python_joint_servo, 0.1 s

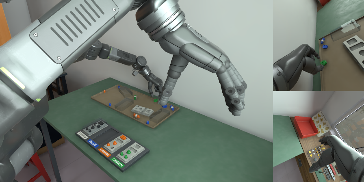R joints 119 32 -79 75 -101 92 -138, 580 -179 472, 0 0 -100, 100 0 0, 96, tips 15 -12 123, 21 106 124, 4 106 125, -13 107 122, -28 104 102. L joints 82 76 -110 51 152 -42 -73, 459 640 45, 4 -1 -100, -95 30 -5, 14, tips 15 -26 125, 15 -67 125, 6 -43 74, -10 -40 66, -22 -39 60. Torso joints 255. Base. Camera 529 -522 661, -14 88 -45, 99 14 -3
right.servo_j([2.083, 0.567, -1.371, 1.317, -1.761, 1.613, -2.416])
right.gripper.move(0.096)
right.move_thumb(0.015, -0.012, 0.123)
right.move_index(0.021, 0.106, 0.124)
right.move_middle(0.004, 0.106, 0.125)
right.move_ring(-0.013, 0.107, 0.122)
right.move_little(-0.028, 0.104, 0.102)
left.servo_j([1.430, 1.331, -1.919, 0.894, 2.649, -0.739, -1.279])
left.gripper.move(0.014)
left.move_thumb(0.015, -0.026, 0.125)
left.move_index(0.015, -0.067, 0.125)
left.move_middle(0.006, -0.043, 0.074)
left.move_ring(-0.010, -0.040, 0.066)
left.move_little(-0.022, -0.039, 0.060)
torso.move(0.255)
base.move(0.000, 0.000, 0.000)

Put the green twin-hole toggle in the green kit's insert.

left.servo_j([1.433, 1.333, -1.920, 0.901, 2.645, -0.737, -1.276])
left.move_thumb(0.015, -0.027, 0.125)
left.move_index(0.014, -0.067, 0.125)
left.move_middle(0.007, -0.043, 0.075)
left.move_ring(-0.011, -0.040, 0.066)
left.move_little(-0.021, -0.039, 0.060)
